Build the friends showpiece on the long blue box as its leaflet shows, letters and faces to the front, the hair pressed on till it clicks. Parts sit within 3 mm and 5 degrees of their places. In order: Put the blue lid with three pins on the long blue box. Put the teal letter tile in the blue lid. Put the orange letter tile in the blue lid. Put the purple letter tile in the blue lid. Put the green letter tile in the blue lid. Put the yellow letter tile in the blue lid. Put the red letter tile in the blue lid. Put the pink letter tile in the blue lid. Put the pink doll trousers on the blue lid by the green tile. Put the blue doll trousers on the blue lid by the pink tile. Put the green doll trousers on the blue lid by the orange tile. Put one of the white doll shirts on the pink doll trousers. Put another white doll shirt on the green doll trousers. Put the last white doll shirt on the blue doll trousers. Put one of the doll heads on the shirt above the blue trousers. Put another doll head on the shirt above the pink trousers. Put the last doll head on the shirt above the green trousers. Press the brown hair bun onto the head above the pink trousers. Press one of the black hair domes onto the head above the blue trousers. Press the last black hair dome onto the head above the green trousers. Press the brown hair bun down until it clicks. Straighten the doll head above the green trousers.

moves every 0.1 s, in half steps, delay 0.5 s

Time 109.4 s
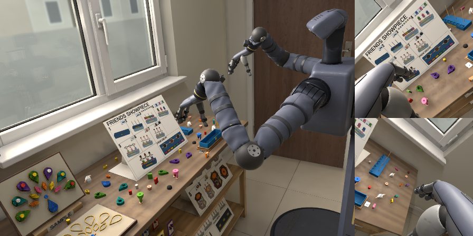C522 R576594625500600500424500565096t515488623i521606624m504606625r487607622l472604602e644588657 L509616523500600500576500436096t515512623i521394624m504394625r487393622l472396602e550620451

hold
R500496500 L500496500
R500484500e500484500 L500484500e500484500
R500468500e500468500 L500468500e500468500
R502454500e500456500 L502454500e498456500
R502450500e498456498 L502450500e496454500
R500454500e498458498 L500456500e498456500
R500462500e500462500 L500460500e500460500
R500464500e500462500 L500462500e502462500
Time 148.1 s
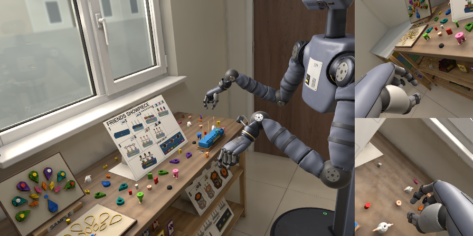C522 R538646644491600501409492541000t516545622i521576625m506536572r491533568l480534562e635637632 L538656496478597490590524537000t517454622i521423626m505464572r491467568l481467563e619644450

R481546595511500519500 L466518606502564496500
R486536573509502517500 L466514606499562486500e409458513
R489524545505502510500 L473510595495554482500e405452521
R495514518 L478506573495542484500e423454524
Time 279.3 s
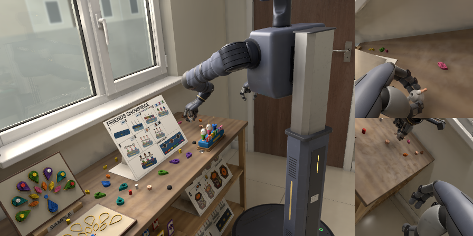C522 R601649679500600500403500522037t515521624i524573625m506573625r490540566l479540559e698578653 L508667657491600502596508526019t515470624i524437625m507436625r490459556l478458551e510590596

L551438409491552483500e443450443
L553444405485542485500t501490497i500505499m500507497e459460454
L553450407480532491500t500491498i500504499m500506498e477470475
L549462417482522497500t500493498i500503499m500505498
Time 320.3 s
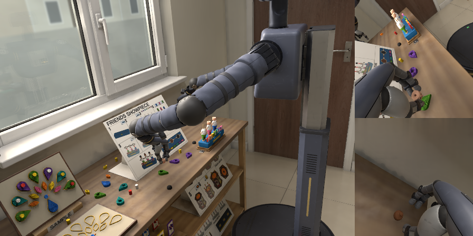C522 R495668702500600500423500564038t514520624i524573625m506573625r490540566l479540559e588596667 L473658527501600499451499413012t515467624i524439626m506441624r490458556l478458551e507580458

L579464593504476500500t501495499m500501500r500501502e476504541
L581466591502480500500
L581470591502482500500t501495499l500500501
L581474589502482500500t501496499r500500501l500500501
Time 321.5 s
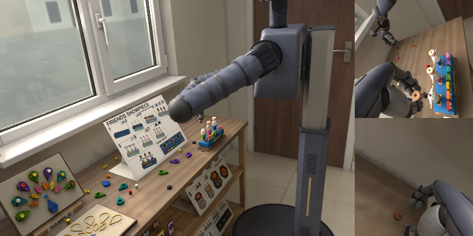C522 R495668703500600500423500564038t514520624i524573625m506573625r490540566l479540559e588595667 L520638584499600502500502400014t515468625i524439626m507440625r490458560l478459554e499586480

Lr500499497l500499498
L498504500500500498500t502490497
L498508500500502496500l500499498
L500518498
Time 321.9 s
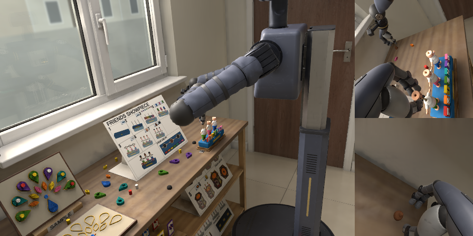C522 R495667702500600500423500564038t514520624i524573625m506573625r490540566l479540559e588595667 L521642585499600502501502400013t515467624i524439626m506440624r490458560l479460554e499590483

L500526498t501491498r499500499
L500530500
L500528500
L500518500t502492498m500502499
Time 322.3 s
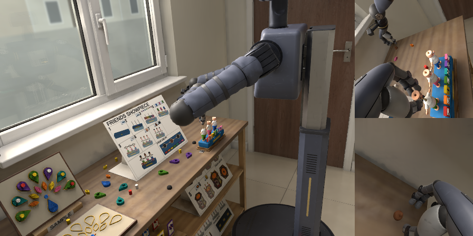C522 R495667702500600500423500564038t514520624i524573625m506573625r490540566l479540559e588595667 L521642585500600502501502400012t515467624i524439626m506440624r490457557l478459552e499590483

L500506500500500500500t502493498i499505498
Lt502494498m500501499
Li499504499m500501500r500500501l501500501
Lt501493498i499505499
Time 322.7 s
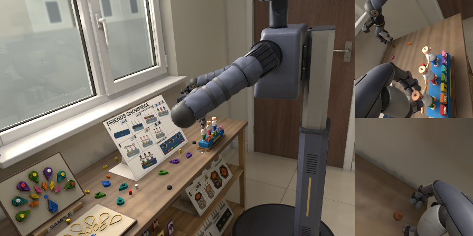C522 R495667702500600500423500564038t514520624i524573625m506573625r490540566l479540559e588595667 L521648585501600502500502400012t515467624i524439626m506441624r490457556l478458551e500592482

Rt500497501i499505501m500496498
Rt500487502i497516502m499483488 Li499506498m500502499
Rt501476501i496522501m499471467
Rt501474499i495525498m500476458
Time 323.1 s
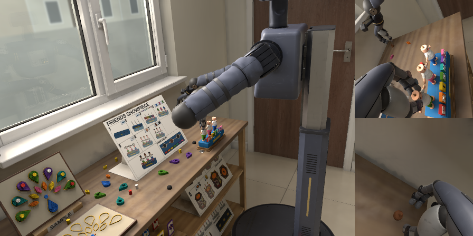C522 R495667702500600500423500564038t514520624i524573625m506573625r490540566l479540559e588595667 L521649585501600502500502400013t515467624i524439625m506440624r489457556l478458551e501593482

Rt500480497i494518496m501488464
Rt500490497m501497484
Rm501499494
Rm500500497
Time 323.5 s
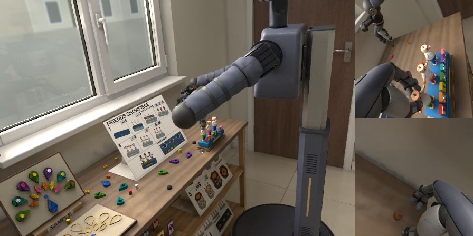C522 R495667702500600500423500564045t514512626i522584627m505562618r490540566l479540559e588595667 L521649585501600502500502400012t515467624i524439626m506440624r490457557l478458552e501593482

Rt500499500i500503499m500501497
Lt502489497i499507498m500503499r500500499
Lt502488497i499508498m500504499l500500499
hold
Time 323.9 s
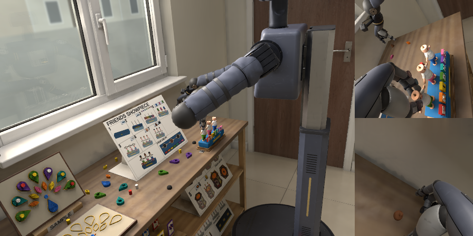C522 R495667702500600500423500564069t515489623i515603625m506543578r490540566l479540559e588595667 L521649585501600502500502400012t515467624i524439625m506441624r490457557l478458552e501593482

Rt500506501i500493501 Lt501493498i499505499m500502499
Rt500512501i500488501 Lt500499500i499501500m500500499l500500501
Rt500512501i500488501 Lt500502500i500499500m500499500r500500501
Rt500511499i500493499 Lt500503500i500497500m500497500
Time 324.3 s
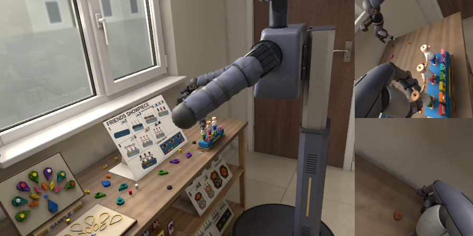C522 R495667702500600500423500564071t515487623i515604624m506544574r490540566l479540559e588595667 L521649585501600502500502400012t515467624i524439625m506441624r490457557l478458552e501593482

Rt500511493i500491490 Lt500504499i500496499m500496500
Rt500513485i500489485 Lt500506499i500493499m500493500r500500501l501500501
Rt501511484i501489483 Lt500505500m500494501r500500502l500500502
Rt501510488i501491490 Li500496500m500495501r500503504l501502505
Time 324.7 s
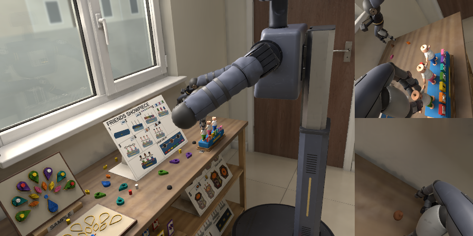C522 R495667702500600500423500564058t515496624i515594627m506544574r490540566l479540559e588595667 L521649585501600502500502400013t515468624i524439626m506440624r490458556l478458551e501593482

Rt500504497i500501501 Lt500502501r500502504l500501503
Rt500508497i500496499m500500498r500500499l500500499 Lr500501503l500500503
Rt501505499i501495499m500500499r500500501l500499501 Lm500499500r500500502l501501503
Rt500504499i501492495m500500499r500500499l500500499 Lr500500502
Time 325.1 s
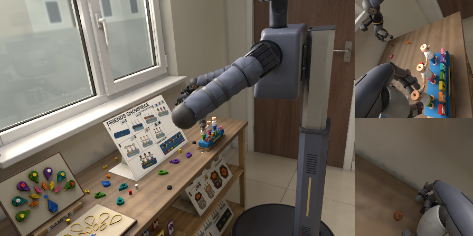C522 R495667702500600500423500564035t515512615i515580614m506544574r490540566l479540559e588595667 L521649585501600502500502400024t515473624i524433625m506435624r490458558l478458552e501593482

Rt500498500i500498499m500500501r500500501l500500501 Lr500500502
Rt500499500i501497499r500501500 Lr500500502
Rt500506498i501492498m500500498r500501498l500500499 Lr500500502l500500501
Rt500501500i500500501m500500501r500501500l501500500
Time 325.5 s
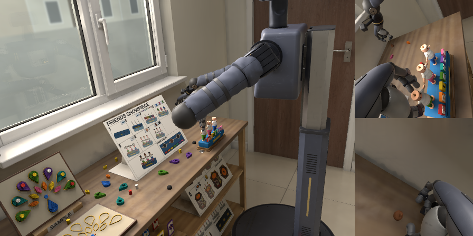C522 R495667702500600500423500564024t516521607i516575609m506544573r490540566l479540559e588595667 L521649585501600502500502400030t514476625i524431625m506431625r490460562l478459557e501593482

Ri499503501m500500501r500500501 L500494500
Rl500500501 L500478500
R500502500 L500466500e488478501
R498510496 L500462500
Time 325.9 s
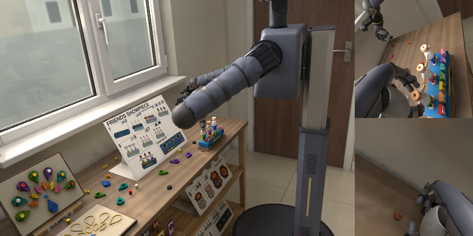C522 R495667702500600500423500564020t516522606i517570607m506544574r490540566l479539559e588595667 L521649585501600502500502400030t514476625i524431625m506431625r490460565l479461559e501593482

R496518494 L500470500
R494520494 L500484500
R494524496
R496534496
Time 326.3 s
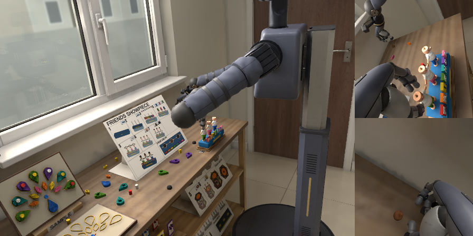C522 R495668702500600500423500564019t516523606i517571607m506544574r490541566l479539559e588595667 L521646585501600502500502400030t515476625i524431625m506431625r490460566l479461560e501592482

R498542498
R500540498
R500530500
R500516500
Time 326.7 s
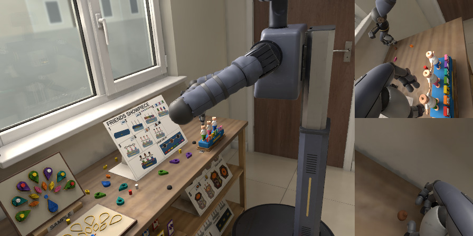C522 R494671701500600500423500564020t516523606i517571607m506544574r490541566l478539560e586597665 L521641585501600502500502400030t515476625i524431625m506431625r490460566l479461560e499589482

R500504500
hold
hold
Rt501506500i501494501
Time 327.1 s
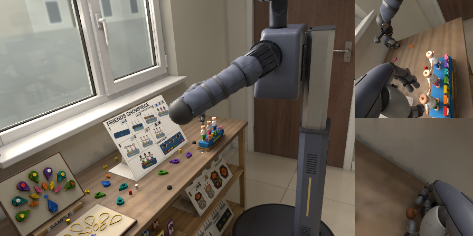C522 R493679701500600500423500564020t516523606i517571607m506544574r490541566l478539560e582599660 L521641585501600502500502400030t515476625i524431625m506431625r490460566l479461560e499589482

Rt501507500i500498500
Rt501506498i501495498m500500498r500500498l501500499
Rt501511496i502489495m500500497r500500497l501500497
Rt502515494i503484493m500500497
Rm500500497r500500497
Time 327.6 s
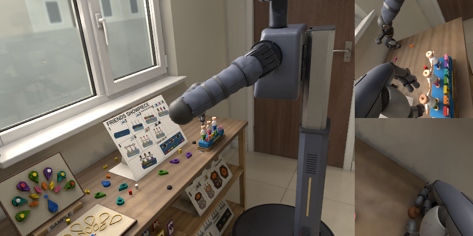C522 R493680701500600500423500564020t516523606i517571607m506544574r490541566l478539560e581600659 L521641585501600502500502400030t515476625i524431625m506431625r490460566l479461560e499589482

Rt502514494i503487494m500500497r500500497l500500498
Rt502515493i503485493m500500497l501500498
R500498500t502515492i502484492m500500497r500500497l501501498
R500490500t502515492m500500497r500500497l500501498
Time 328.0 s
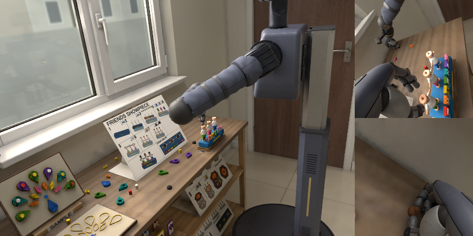C522 R493681701500600500423500564007t517531605i518564605m506544572r490541564l479539558e581600659 L521641585501600502500502400030t515476625i524431625m506431625r490460566l479461560e499589482

R500482500
R500476500t499492504i498507505m500500503r500500502l500499502
R500478500m500498505r500500507l501498504
R500486500i498507505
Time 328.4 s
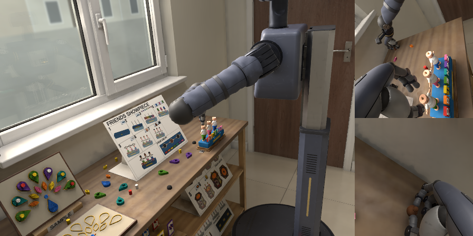C522 R493680701500600500423500564006t517532606i520564607m506544569r490540561l479539555e581600659 L521641585501600502500502400030t515476625i524431625m506431625r490460566l479461560e499589482

R500496500t499496502i499503502m500499503r500501504l500500502
Rt500499501m500500502r500500501l500500501
Rm500501502l500500501
R508494496500502500500l500500502e511494511 L492498494500502500500
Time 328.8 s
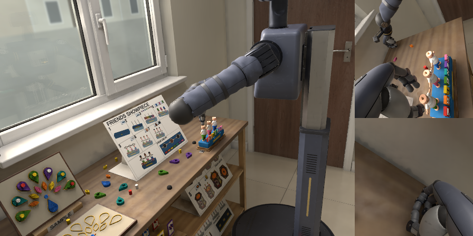C522 R493676701500600500423500564000t518539603i519555604m506543568r490540560l479540555e583599661 L521641585501600502500502400030t515476625i524431625m506431625r490460566l479461560e499589482

R527482489m500501501e542492530 L471498478500508500500
R547466483500504500500m500501501 L446508459498510500500
R570452472498506500500m500501501 L431528442500510500500
R582440465498508500500 L422546434500508500500
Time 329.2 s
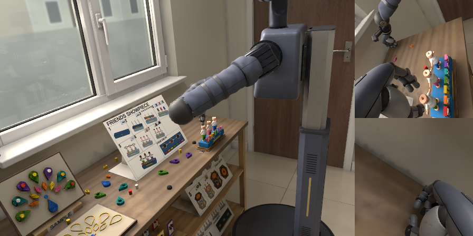C522 R493676701500600500423500564003t517533606i518561607m506542572r490540566l479539558e584599662 L521641585501600502500502400030t515476625i524431625m506431625r490460566l479461560e499589482

R588436461500508500500 L424562432500506500500
R588436461500508500500 L433566440498504500500
R588438463498508498500e587460529 L449556453498504500500
R578444468498508498500e571458524 L468536470500504502500
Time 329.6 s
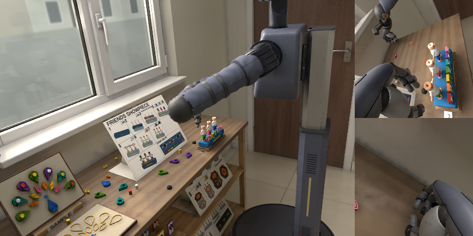C522 R500671698500600501425500566003t517533606i518561608m506543573r490540566l479539560e592598668 L513643579501600502495502400030t515476625i524431625m506431625r490460566l479461560e499585477

R561458475498506498500 L485516487
R541472482
R519486491 L500500500
hold
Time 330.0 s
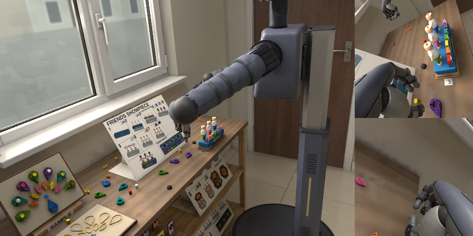C522 R519657690499600501429499571004t517533606i518561608m506543574r490540566l479539560e614593677 L498655566501600501491501400030t515476625i524431625m506431625r490460566l479461560e502582467

hold
hold
B500500503
B500500514
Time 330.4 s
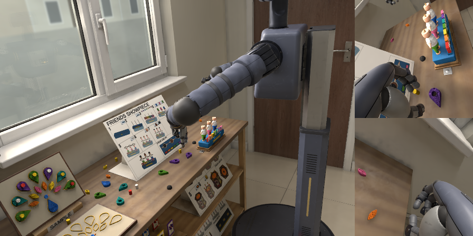C522 R531649686500600501432499573004t517533606i518561608m506543574r490540566l479539560e626586680 L495659563500600501490501401030t515476625i524431625m506431625r490460566l479461560e503583466

B500500532
R496500498 L498500496 B500500549
B500500560
R498498496 B500500564
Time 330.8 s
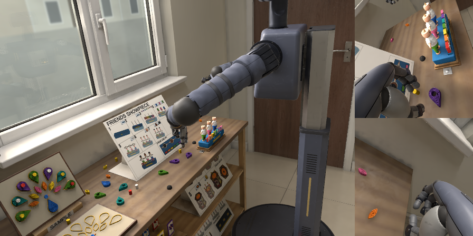C522 R531649686500600500432500573004t517533606i518561608m506543574r490540566l479539560e627586680 L495659563500600501490501401030t515476625i524431625m506431625r490460566l479461560e503583466

R500498498 B500500561
B500500551
B500500537
R502502502 B500500519
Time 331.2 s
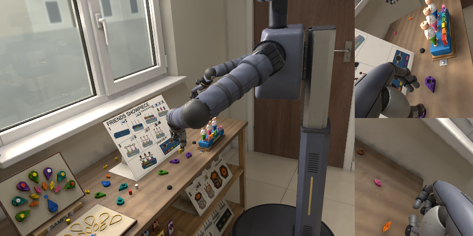C522 R516649676500600500424500565004t517533606i518561608m506543574r490540566l479539560e615586681 L493659550500600501500501400030t515476625i524431625m506431625r490460566l479461560e510583457

hold
R504500504 L500500504
hold
hold
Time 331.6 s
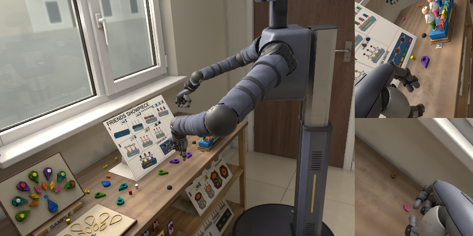C522 R495649658500600500414500552004t517533606i518561608m506543574r490540566l479539560e591586679 L494659530500600501517501401030t515476625i524431625m506431625r490460566l479461560e528583440

hold
R475514509500502500500t500494501i499506500 L485504479500502500500t500501500i500498500m500499500
R447530519500506500500t500490501i499510500 L470510456500504500500
R418546528500510500500 L454516433500508500500m500499500
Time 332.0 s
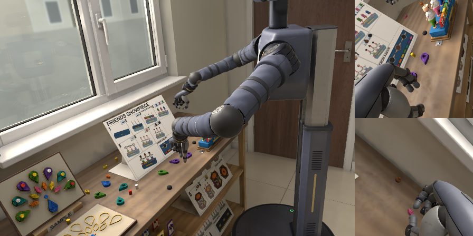C522 R493649656500600500413500550004t517533606i518561608m506543574r490540566l479539560e587586678 L495659528500600501519501402030t515476625i524431625m506431625r490460566l479461560e531583437

R400554531500512500500t499494501 L442522419500510500500
R392556530500516500500t500498500 L437526412500510500500
R394552528502518502500 L439528416500510500500
R413542521502516502500t500500499e412514429 L452524435498508500500
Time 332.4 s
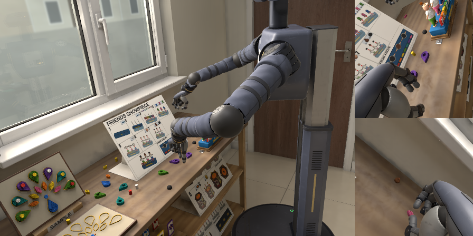C522 R490651657500600500414500551008t517531606i518564608m506543574r490540566l479539560e586587678 L493659525500600501518501402031t514476625i524430625m506430625r490460566l479461560e531583437

R437528515502512502500e431502442 L464518456
R467514508 L481510479498502500500
hold
hold
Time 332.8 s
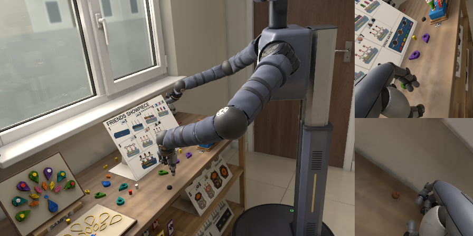C522 R469662663501600499420501560019t517523607i517571608m506543574r490540566l479539560e569595667 L481664508500600501511501401032t514477625i524429625m506430625r490460566l479461560e534584435

hold
R494516496
R489532489
R489544487
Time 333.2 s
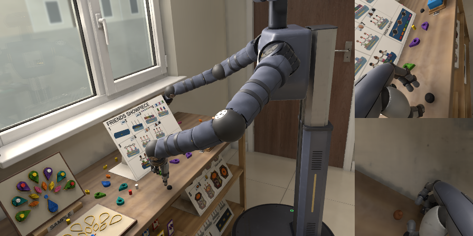C522 R458668666501600500424501565019t517523606i517571608m506543574r490540566l479539560e555596654 L474668500501600501508500400032t514477625i524429625m506430625r490460566l479461560e533586437

R494546494
R498542498
R500534500
R500518500
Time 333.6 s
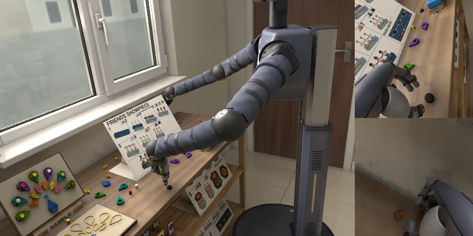C522 R457670665500600500424500565019t517523606i517571608m506543574r490540566l479539560e554597653 L474668500500600500508500400032t514477625i524429625m506430625r490460566l479461560e533586437

R500506500
hold
hold
Rt501508500i501492501
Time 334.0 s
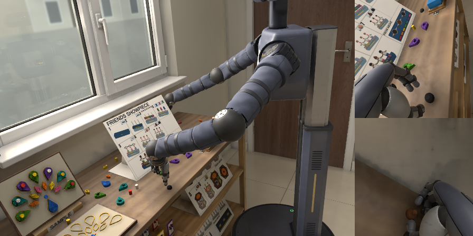C522 R456679664500600500424500565019t517523606i517571608m506543574r490540566l479539560e550600646 L474668500500600500508500400032t514477625i524429625m506430625r490460566l479461560e533586437

Rt500503500i500499500
Rt500504499i500497499m500500498r500500498l500501498
Rt500504498i500496498m500500497r500500497l501500497
Rm500500497l501500497
Rm500500497r500500497l501500497
Rt500503500i500497500m500500497r500500497
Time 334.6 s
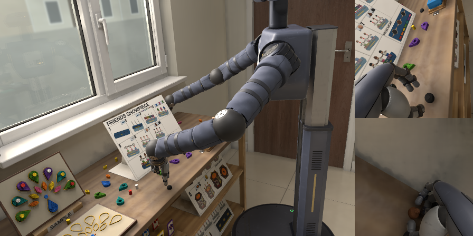C522 R456680664500600500424500565017t517524606i517569607m506543574r490540566l479539560e549601644 L474668500500600500508500400032t514477625i524429625m506430625r490460566l479461560e533586437

Rm500500497l500500498
Rt500504499i500497499m500500497r499500497l500500498
Rt501504499i501496499m500500497l500500498
Rt501505499i501495499m500500497r500501497l500501498
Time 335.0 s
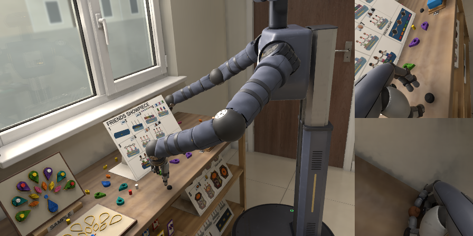C522 R456681664500600500424500565008t517531605i518564606m506543571r491540563l479539557e549601644 L474668500500600500508500400032t514477625i524429625m506430625r490460566l479461560e533586437

Rm500500497r500501498l500501498
Rr500501498
R500496500m500501498r500501499l500501499
R500488500t501505498i501495498l500501499
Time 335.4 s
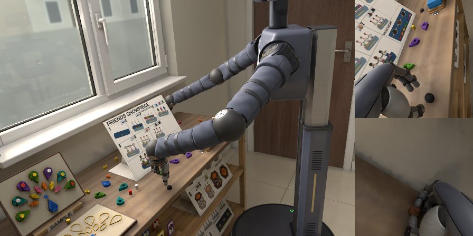C522 R456680664500600500424500565007t517532606i518563607m506543568r491540560l479539555e549601644 L474668500500600500508500400032t514477625i524429625m506430625r490460566l479461560e533586437

R500480500
R502476500t500506497r499501499l500501499
R502480500
R500490502
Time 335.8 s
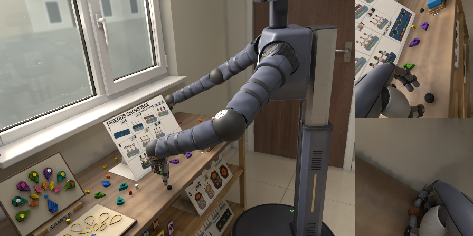C522 R456680664500600500424500565006t517532606i518563608m506544564r490541557l479540552e549601644 L474668500500600500508500400032t514477625i524429625m506430625r490460566l479461560e533586437

hold
hold
hold
hold
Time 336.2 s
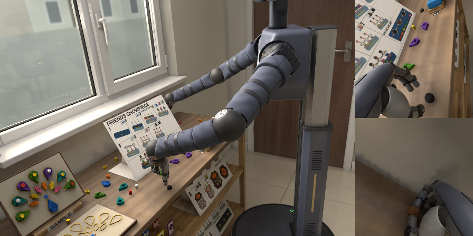C522 R456677664500600500424500565007t518532606i518563608m506545563r490542557l478541551e551600647 L474668500500600500508500400032t514477625i524429625m506430625r490460566l479461560e533586437

R523488489500486500500
R545476478500468500500
R570464468500452500500e587484589
R583456453500440500500e591468589
